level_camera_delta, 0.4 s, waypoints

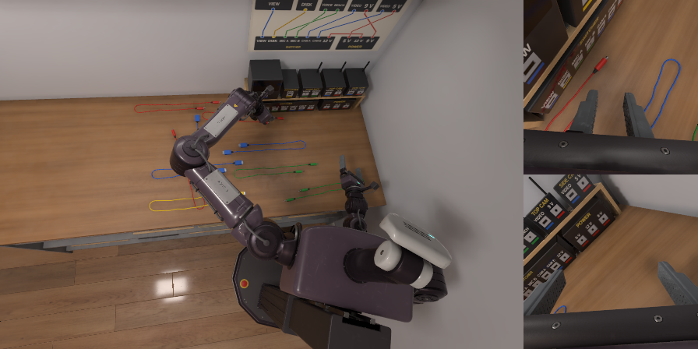R 521 1060 427, 12 27 95, 81 53 -25, 110. L 161 1018 620, 53 80 27, 53 -6 -85, 30. Base. Camera 1149, 12 94 32, 99 -12 0

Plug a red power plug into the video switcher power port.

R500500500500500500500 L481568531514520488500 B500500500
